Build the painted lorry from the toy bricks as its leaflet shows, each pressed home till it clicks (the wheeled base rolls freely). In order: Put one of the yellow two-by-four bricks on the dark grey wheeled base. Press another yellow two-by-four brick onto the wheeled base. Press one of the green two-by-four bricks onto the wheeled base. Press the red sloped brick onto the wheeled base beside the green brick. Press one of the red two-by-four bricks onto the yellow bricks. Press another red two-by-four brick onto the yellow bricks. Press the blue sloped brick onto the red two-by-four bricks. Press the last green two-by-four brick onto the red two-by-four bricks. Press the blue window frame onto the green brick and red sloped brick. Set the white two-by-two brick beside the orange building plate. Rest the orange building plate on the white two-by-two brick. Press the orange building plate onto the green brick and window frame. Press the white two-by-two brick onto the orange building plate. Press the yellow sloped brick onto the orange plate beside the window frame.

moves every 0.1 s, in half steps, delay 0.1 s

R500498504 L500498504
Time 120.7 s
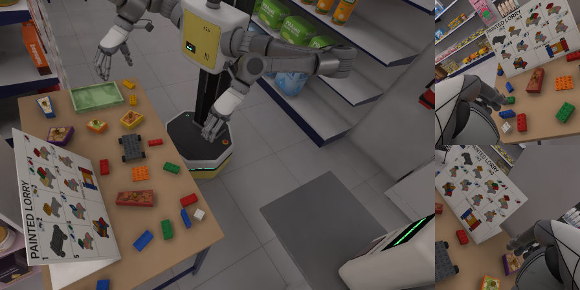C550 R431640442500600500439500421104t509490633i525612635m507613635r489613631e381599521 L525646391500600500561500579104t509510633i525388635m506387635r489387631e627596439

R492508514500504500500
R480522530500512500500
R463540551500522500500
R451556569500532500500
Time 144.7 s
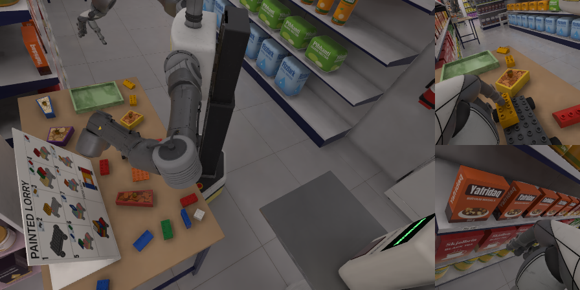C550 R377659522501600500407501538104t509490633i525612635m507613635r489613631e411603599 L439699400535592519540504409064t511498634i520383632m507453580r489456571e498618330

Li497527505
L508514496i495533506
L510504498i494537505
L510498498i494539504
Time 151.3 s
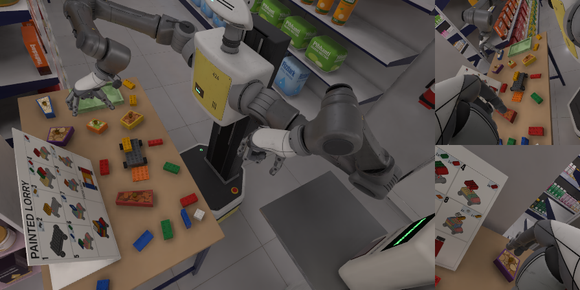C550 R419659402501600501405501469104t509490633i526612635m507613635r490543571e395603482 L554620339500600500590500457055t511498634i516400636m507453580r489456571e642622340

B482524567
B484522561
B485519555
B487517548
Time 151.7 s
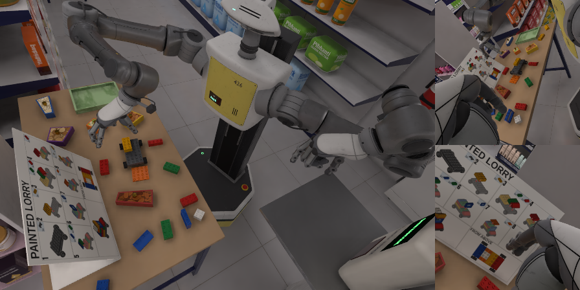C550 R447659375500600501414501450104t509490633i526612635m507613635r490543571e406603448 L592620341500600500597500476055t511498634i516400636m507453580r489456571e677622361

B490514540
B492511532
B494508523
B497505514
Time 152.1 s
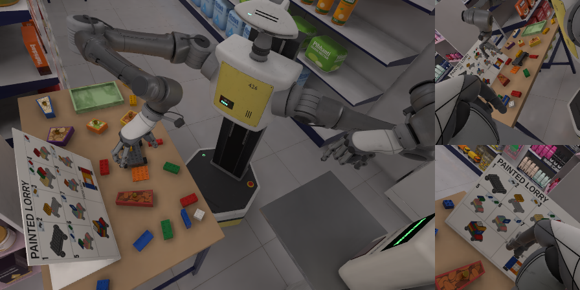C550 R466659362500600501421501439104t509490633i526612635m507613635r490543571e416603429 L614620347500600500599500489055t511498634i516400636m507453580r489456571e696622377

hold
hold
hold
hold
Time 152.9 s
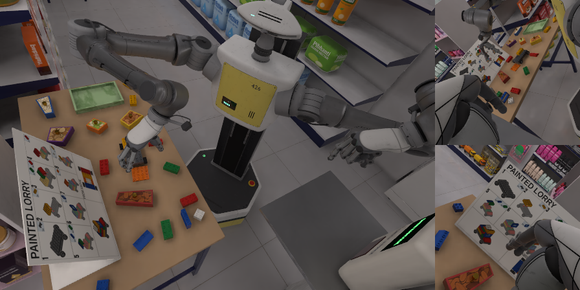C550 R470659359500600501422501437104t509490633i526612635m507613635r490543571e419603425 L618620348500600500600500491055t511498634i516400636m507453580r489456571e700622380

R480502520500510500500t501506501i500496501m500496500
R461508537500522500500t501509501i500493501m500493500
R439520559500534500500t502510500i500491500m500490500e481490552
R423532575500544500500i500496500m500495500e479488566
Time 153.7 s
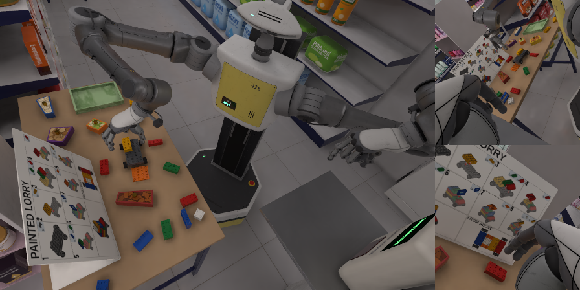C550 R448669381501600499403501477084t511501634i526601635m506601635r490543571e412604446 L618620348500600500600500491055t511498634i516400636m507453580r489456571e700622380

R435542597502554500500t500501500i500499500e491506570
R442542601502554500500
R446542605502554500500t500498500
R452540607502554500500
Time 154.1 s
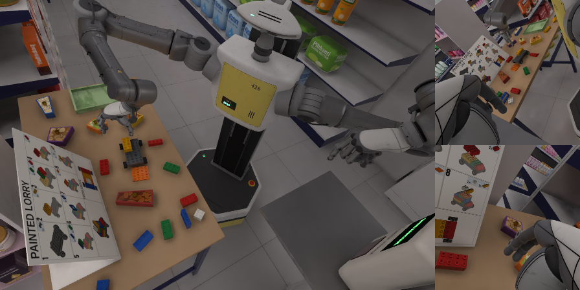C550 R434679401501600499402501518081t511502634i526600636m506600635r490543571e410604463 L618620348500600500600500491055t511498634i516400636m507453580r489456571e700622380

R462536611502554502500
R470532616502554502500
R478528620502554500500
R486522622500552500500
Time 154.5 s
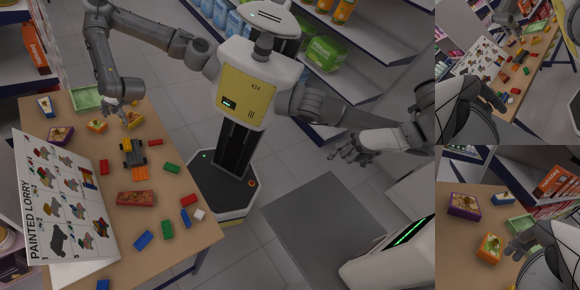C550 R425687426500600499417501556081t511502634i526599636m506600635r490543571e411606482 L618620348500600500600500491055t511498634i516400636m507453580r489456571e699622380

R498518624500550500500
R504516626502548500500
R510516624502546500500
R516516620502542500500
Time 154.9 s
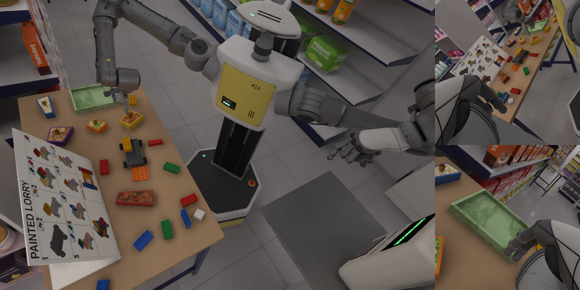C550 R424692453500600499445501583081t511502634i526599636m506600635r490543571e418602503 L618620348500600500600499491055t511498634i516400636m507453580r489456571e699622380

R518522610502538498500
R517526594502532498500
R511528562502520500500
R506526532502510500500
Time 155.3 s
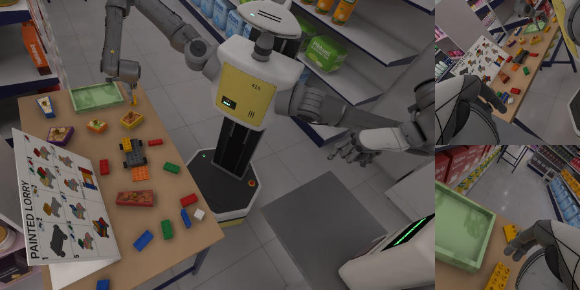C550 R427697477500600499471501596081t511502634i526599636m506600635r490543571e428595517 L618620348501600500600499491055t511498634i516400636m507453580r489456571e699622380

R502516512
R500504502500500500500
hold
hold
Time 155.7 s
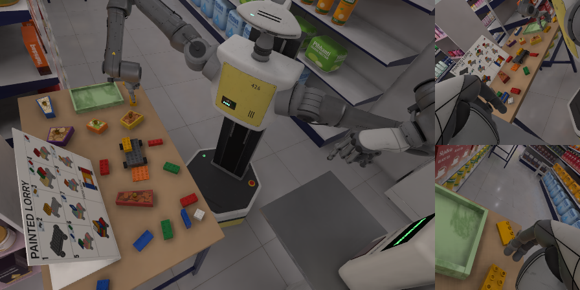C550 R428701481500600500475500597081t511502634i526599636m506600635r490543571e428595518 L618620348501600500600499491055t511498634i516400636m507453580r489456571e699622380

hold
R500512504t500502500i500499500m500498500
R500526506500498500500t501505500i500496500m500495500
R500534504t501505500i500496500
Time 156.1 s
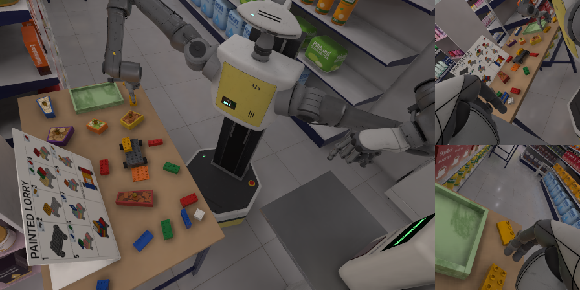C550 R428702481500600500475500597081t511502634i526599636m506600635r490543571e428595517 L618620348501600500600499491055t511498634i516400636m507453580r489456571e699622380

R502534502t501505500i500496500m500495500
R502526502t501505500i500496500m500495500
R502514502t501505500i500496500m500495500
Rt501505500i500496500m500495500
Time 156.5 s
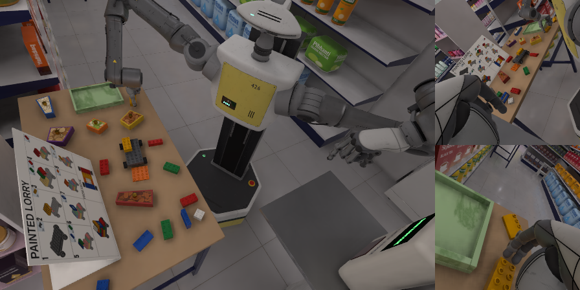C550 R428709481500600500474500597069t512509634i526594636m506593635r490543571e424599513 L618620348501600500600499491055t511498634i516400636m507453580r489456571e699622380

R500500502t501505500i500496500m500495500
Rt500500501i500495500m500499500
Rt500499500i500495500
Rt500507500i500498500m500497500
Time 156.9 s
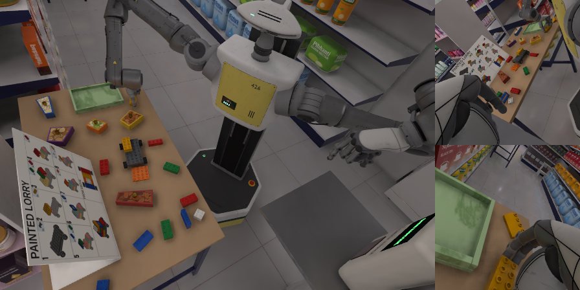C550 R428710482500600500475500597061t512512634i526589636m506589635r490543571e424599513 L618620348501600500600499491055t511498634i516400636m507453580r489456571e699622380

Rt502523497i499493499m500490498r500501498
Rt503535493i499486498m500484496r500500497
Rt503537492i498483498m500482496r500500497
Rt503537491i498481497m500480495r500500497
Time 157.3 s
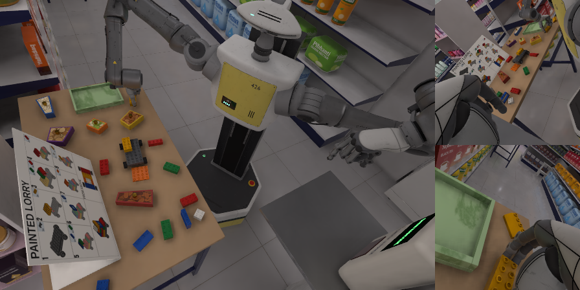C550 R428710481500600500475500597058t513514634i526588635m507589635r490544569e424599513 L618620348501600500600499491055t511498634i516400636m507453580r489456571e699622380

R502498502t503537491r500500497
Rt503537491r500500497
Rt503537491r500500497
Rt503537491r500501497
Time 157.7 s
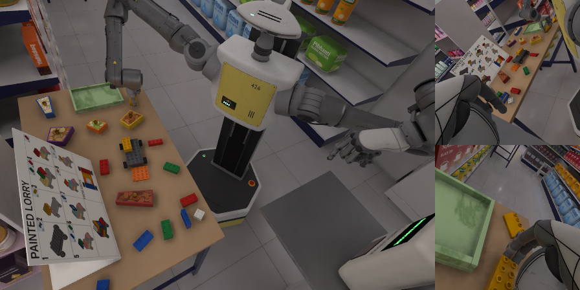C550 R428710482500600500474500597057t513515634i525588635m507588635r490543566e424599513 L618620348501600500600499491055t511498634i516400636m507453580r489456571e699622380

Rt503537491r500501497
R500488500t503537491
R500468496t503537491r499501498
R498446476500498500500t503537491
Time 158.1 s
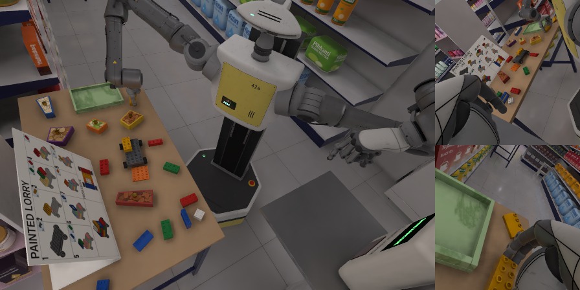C550 R428709481500600500474500597057t513514634i525588635m507588635r490544562e424599513 L618620348501600500600499491055t511498634i516400636m507453580r489456571e699622380

R491428444t503537491r500502499
R493428414500496500500t503537491
R504444396500494500500t503537491
R522464386500494500500t503537491
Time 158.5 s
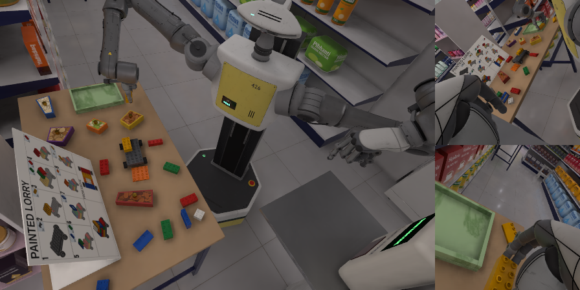C550 R427695470500600500473500596057t513514634i525588635m507588635r489546560e424597513 L618620348501600500600499491055t511498634i516400636m507453580r489456571e699622380

R540478383500492500500t503537490e438544387
R550490385500492500500t503537490e444542369
R556496387500494500500t503537491e456544357
R558500387498494500500t503537491i499481497m499480495e470544354
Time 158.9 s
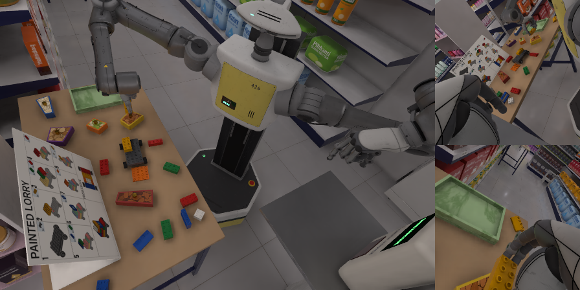C550 R434689445500600500468500595057t513515634i525588635m507588635r489547560e412607489 L618620348501600500600499491055t511498634i516400636m507453580r489456571e699622380

R552502385498494500500t503537491e486522352
R544506391498494500500t503537491e504494356
R536512399498494500500t503537491e518480366
R525518426t503537491e517490406
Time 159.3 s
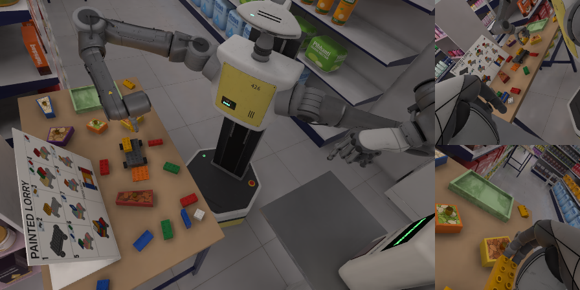C550 R445690420499600500464499593057t513514634i526588635m507588635r489547560e409611456 L618620348501600500600499491055t511498634i516400636m507453580r489456571e699622380

R511520462t503537491
R504518488498498498500t503537491
Rt503537491
Rt503537491
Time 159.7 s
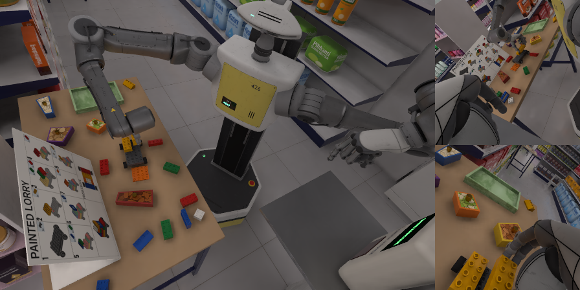C550 R449694409499600500462499592057t513514634i526588635m507588635r489547560e411611442 L618620348501600500600499491055t511498634i516400636m507453580r489456571e700622380

Rt503537491
Rt503537491
R498500500t503537491
R496502500t503537491
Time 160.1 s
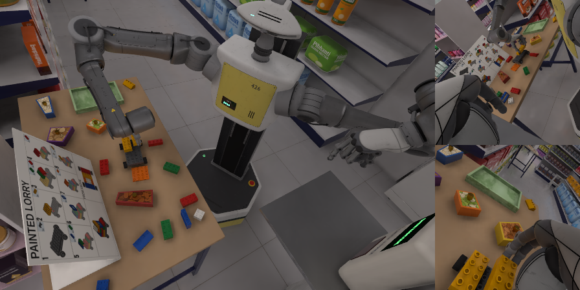C550 R449694408500600500462500592057t513514634i526588635m507588635r489547560e411611442 L618620348500600500600499491055t511498634i516400636m507453580r489456571e699622380

R496506500t503537491
R496512500t503537491
R498516500t503537491
R496514500t503537491
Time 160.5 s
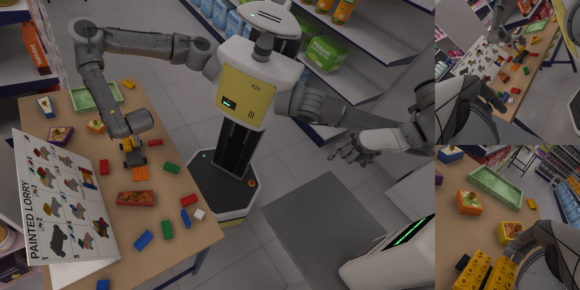C550 R448696408500600500462500592057t513514634i526588635m507588635r489547560e411612442 L618620348501600500600499491055t511498634i516400636m507453580r489456571e699622380

R494512500t503537491
R494510500t503537491
R496508500t503537491
R498506502t503537491
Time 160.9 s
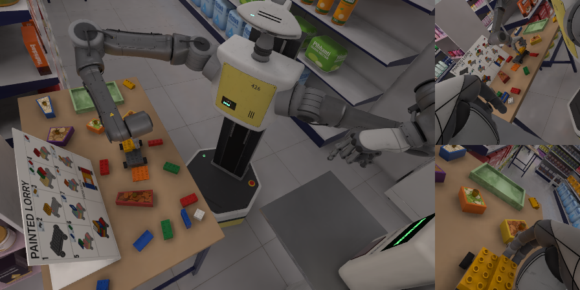C550 R447699407500600500462500592057t513514634i526588635m507588635r489547560e411614442 L618620348501600500600499491055t511498634i516400636m507453580r489456571e699622380

R500506502t503537491
R500506502t503537491
R500508502t503537491
R500510502t503537491
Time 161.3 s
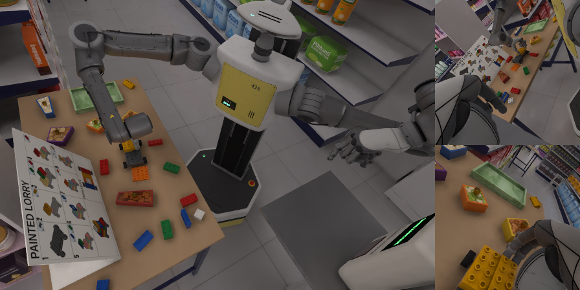C550 R447700407500600500462500592057t513514634i526588635m507588635r489547560e411615441 L618620348501600500600499491055t511498634i516400636m507453580r489456571e699622380

R500512502t503537491i498482498
R500516504t503537491
R500518504t503537491
R500522504t503537491m500481496
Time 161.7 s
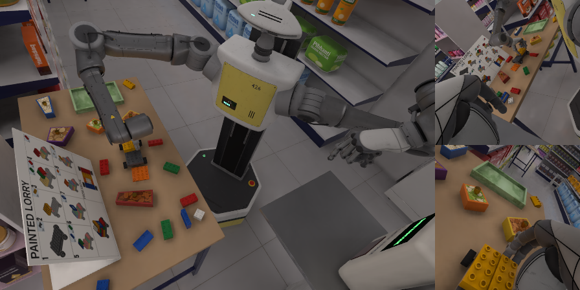C550 R447701407499600500462500592057t513514634i526588635m507588635r489547560e411616441 L618620348500600500600500491055t511498634i516400636m507453580r489456571e699622380

Rt503537491
R498518502t503537491
Rt503537491
Rt503537491
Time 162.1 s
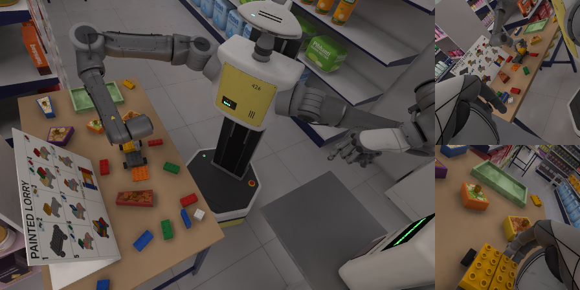C550 R447702407499600500462500592057t513514634i526588635m507588635r489547560e411616441 L618620348500600500600500491055t511498634i516400636m507453580r489456571e699622380

Rt503537491
R498514504t502529494i499486498m499486497
R498508504t501510499i500495500m500495499
R498502504t500499500i500501500m500500501
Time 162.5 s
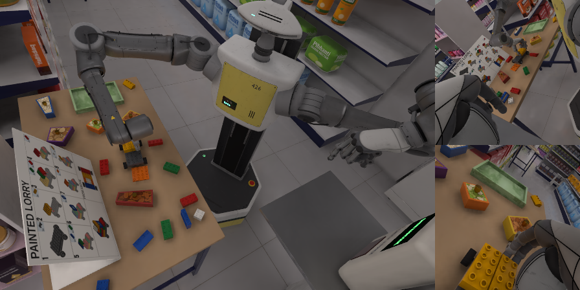C550 R447702407500600500462500592057t513514634i526588635m507588635r489547560e411616441 L618620348500600500600500491055t511498634i516400636m507453580r489456571e699622380

R498500502m500501500
R500500502i500501500m500501500
Rt500501500i500501500m500501500
Rt500498500i500503500m500503500
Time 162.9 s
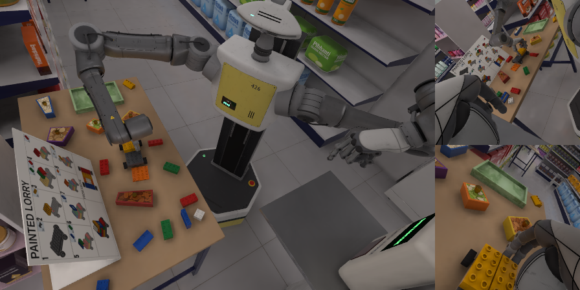C550 R447702407500600500462500592062t512511634i526589635m507589635r489547560e411616441 L618620348501600500600499491055t511498634i516400636m507453580r489456571e699622380

Rt499493500i500507500m500507500r500499503
Rt499491500i500509500m500509500r500499506
Rt499492500i500509500m500509500r500499506
Rt499496500i499504500m500505500r500499506
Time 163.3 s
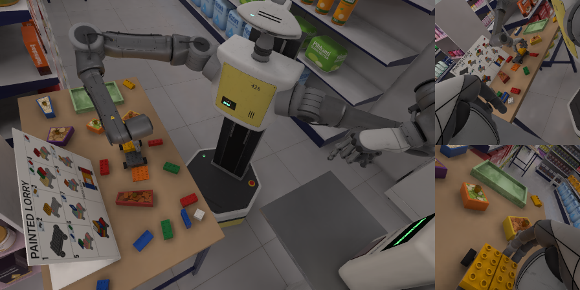C550 R447702407500600500462500592074t511506634i526596635m507596635r489546564e411616441 L618620348501600500600499491055t511498634i516400636m507453580r489456571e699622380

Rt500499500m500501500r500498505
R500494502i500499500
R500484502
R500476502r500500501
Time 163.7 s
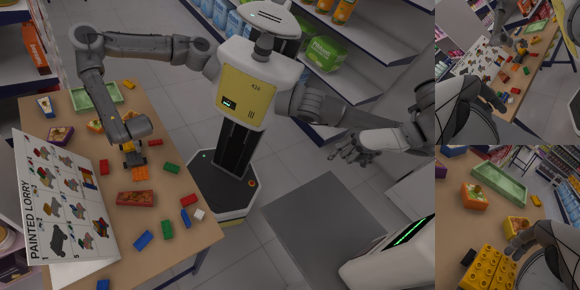C550 R447702407500600500462500592082t511502634i525600635m507601635r490544570e411616441 L618620348501600500600499491055t511498634i516400636m507453580r489456571e699622380

R500474502
R498474502
R498474502
R500480488
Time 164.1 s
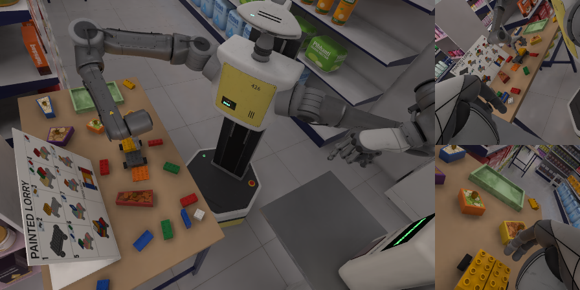C550 R447696407500600500462500592082t511502634i526600635m507600635r490544571e411613443 L618620348501600500600499491055t511498634i516400636m507453580r489456571e699622380

R499486466
R497496452e513490458
R497506452e519484450
R498514468e513492464
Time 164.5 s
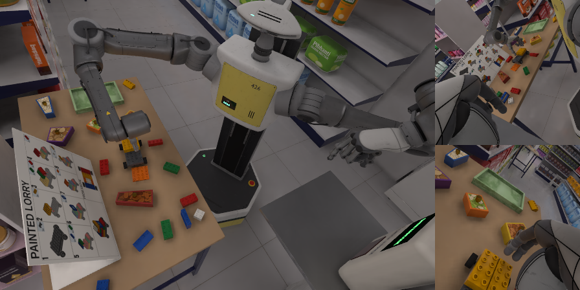C550 R446693401500600500462500592082t511502634i526600635m507600635r490544571e412611438 L618620348501600500600499491055t511498634i516400636m507453580r489456571e699622380

R498518490
R498524504
R500528506
R500530502
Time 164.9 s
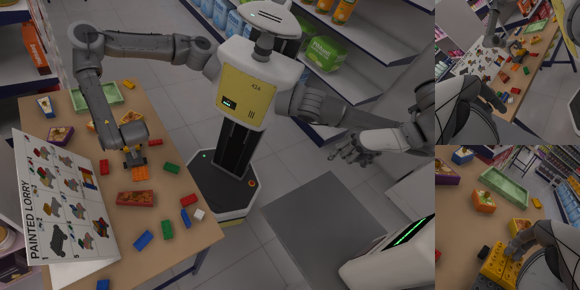C550 R446697397500600500462500592082t511502634i526600635m508600635r490544571e414611433 L618620348500600500600499491055t511498634i516400636m507453580r489456571e700622380

R500536502m498499502
R500536502
Rm497498504
R498526502i499497501m497497505
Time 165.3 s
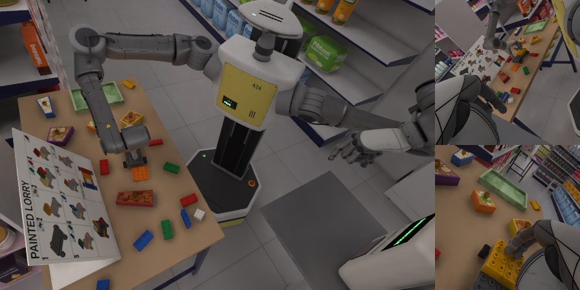C550 R446699397498600504461495592084t511502634i526602635m508602632r490544571e415613430 L619620348500600500600500491055t511498634i516400636m507453580r489456571e700622380

R498516504m497496506
R500508504m497495506
R500500504i500496500m498495505
R500492504i500498500
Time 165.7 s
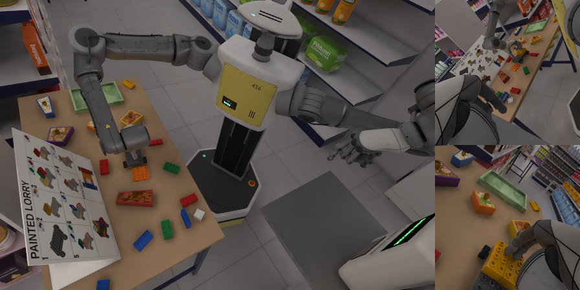C550 R446698397498600504461495592083t511502634i525600636m507601635r490544571e415612431 L618620348501600500600499491055t511498634i516400636m507453580r489456571e699622380

R502482504i500501500m498496502
R502480504
Rm501501498
Rm502503497
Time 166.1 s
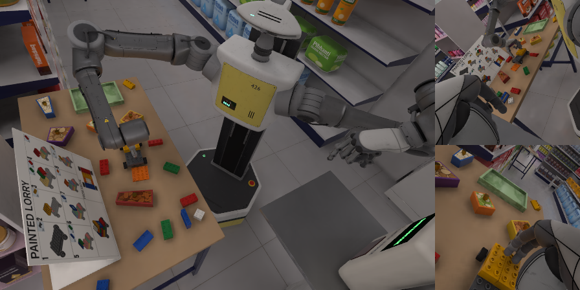C550 R446695397499600501461499592080t511502634i525599636m505597638r490544571e414610434 L618620348501600500600499491055t511498634i516400636m507453580r489456571e700622380

hold
hold
hold
R502480496500494500500
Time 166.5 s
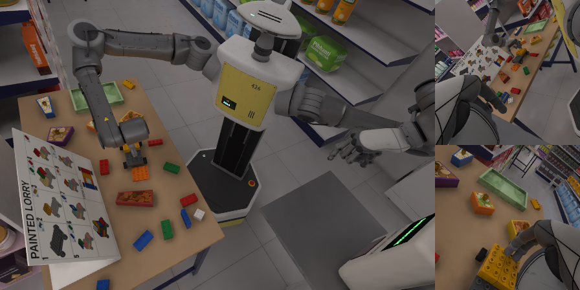C550 R446694397500600500462500592081t511502634i525599636m507600635r490544571e414610434 L618620348501600500600499491055t511498634i516400636m507453580r489456571e700622380

R508460486500484500500e510468488
R516462472500468500500e523454466
R519474460500454500500e529456454
R521486454500448500500
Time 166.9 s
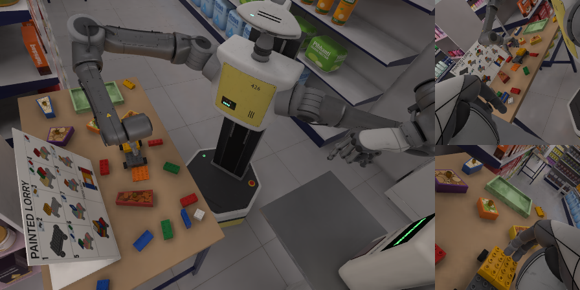C550 R448688393500600500450500586081t511502634i525599636m507600635r490544571e416604431 L618620348501600500600499491055t511498634i516400636m507453580r489456571e699622380

R521494454500446500500
R521500454500446500500
R523500454498448500500
R523502454498448500500
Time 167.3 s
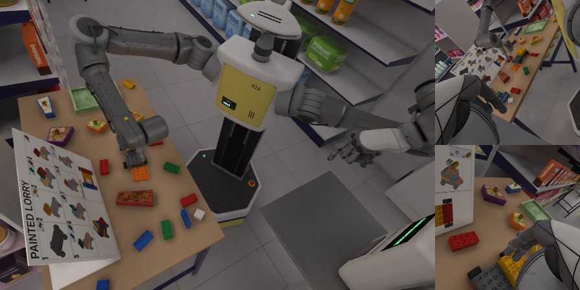C550 R453687382500600501419500559081t511502634i525599636m507600635r490544571e422600421 L618620348501600500600499491055t511498634i516400636m507453580r489456571e699622380

R523504454498446502500
R525506452498446500500
R525504452498448500500
R525504452498448500500
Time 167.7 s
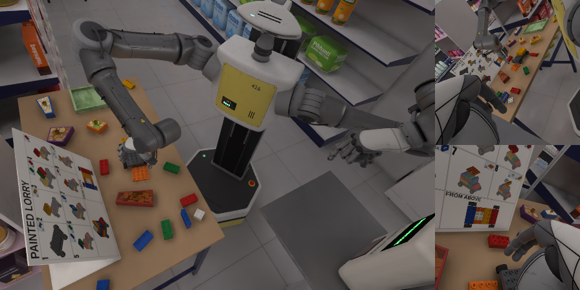C550 R458688371500600500402500522081t511502634i525599636m507600635r490544571e426599414 L618620348501600500600499491055t511498634i516400636m507453580r489456571e699622380

R525504452498446500500e520490480
R525504452498446500500
R527502454498448500500
R527504454498448498500
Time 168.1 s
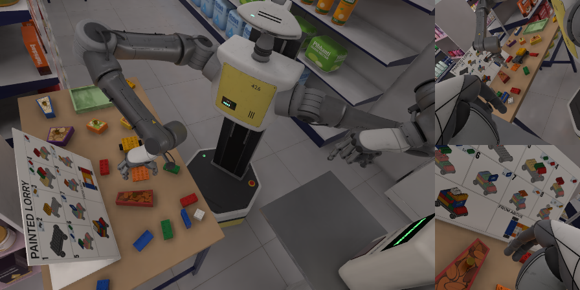C550 R464689359499600500402499481081t511502634i525599636m507600635r490544571e430596410 L618620348501600500600499491055t511498634i516400636m507453580r489456571e699622380

R527504454498448498500
R527504456498448498500
R527504456498446498500
R529504458498446500500
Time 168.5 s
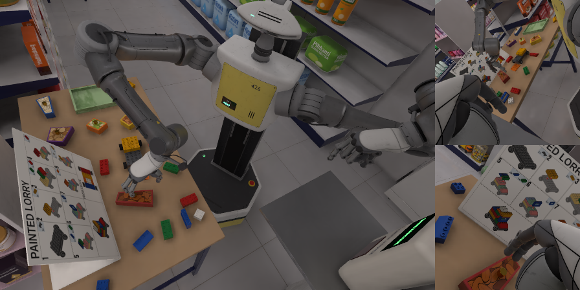C550 R470690349499600501417500444081t511502634i525599636m507600635r490544571e432596408 L618620348501600500600499491055t511498634i516400636m507453580r489456571e699622380

R529504458498448498500
R529506460498448498500
R527506462498446498500
R529506464498446498500e498504500
